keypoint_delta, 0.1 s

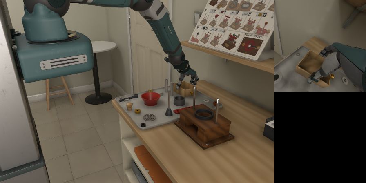R 248 478 1152, -10 96 25, 90 -2 44, 77, tips 15 -7 124, 21 85 125, 4 85 125. Base. Camera 525, -2 40 92, 100 4 0

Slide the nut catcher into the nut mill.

R499484495512500507486501495t500509502i500494500m500497500 B500500500
